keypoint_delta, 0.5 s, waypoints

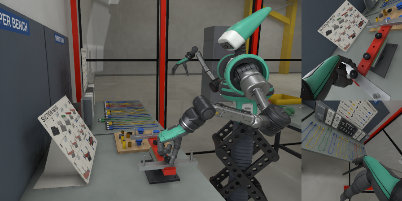R 240 159 1815, 0 100 0, -98 0 18, 96, tips 15 -12 123, 21 106 124, 4 106 125, -13 107 122, -28 104 102. L 64 352 718, -2 100 0, 95 2 -30, 5, tips -2 -33 124, 32 -63 126, 6 -44 70, -10 -40 63, -21 -41 56. Base. Camera 463, 0 20 98, 100 -1 0

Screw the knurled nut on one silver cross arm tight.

R500500500t500500500 L500500500510500497490499503t517507499i484494499m500500500r500500500l500500499 B500500500
